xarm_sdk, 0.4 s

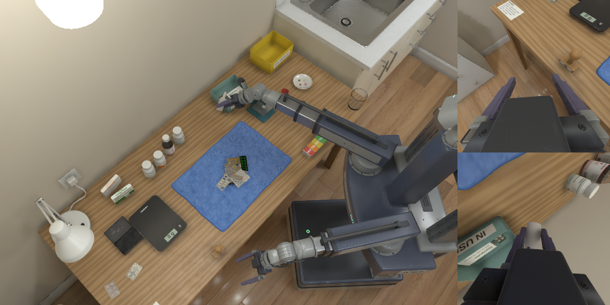R 674 -522 105, 70 -18 -69, 70 31 64, 30. L 618 269 93, 66 12 -74, 17 -99 0, 80. Camera 677 565 1666, -2 -47 -88, -100 4 0
right.set_servo_cartesian([674.2, -522.0, 105.1, 137.1, 20.1, 96.2])
right.set_gripper_position(323)
left.set_servo_cartesian([618.4, 269.5, 92.7, -179.8, -42.2, 9.7])
left.set_gripper_position(850)

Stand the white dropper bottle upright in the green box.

right.set_servo_cartesian([661.2, -636.5, 113.6, 162.2, 46.8, 113.9])
right.set_gripper_position(310)
left.set_servo_cartesian([618.6, 269.6, 92.5, -179.8, -42.1, 9.7])
